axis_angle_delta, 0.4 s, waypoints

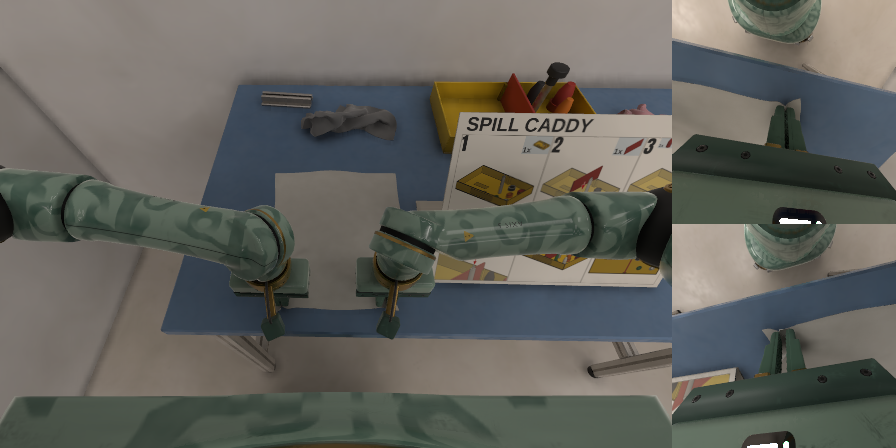R 306 -87 14, -1 0 -100, 1 100 0, 8. L 307 97 14, 1 0 -100, 2 100 0, 2. Base. Head 0 57. Camera 124 0 542, 54 0 -84, 0 -100 0

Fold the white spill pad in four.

right position: 0.0 0.0 0.4; rotation: 0.53 0.82 0.23 0.3; gripper: 0.5
left position: 0.0 0.0 0.4; rotation: -0.83 0.40 0.40 0.4; gripper: 0.4
base: 0.0 0.0 0.1
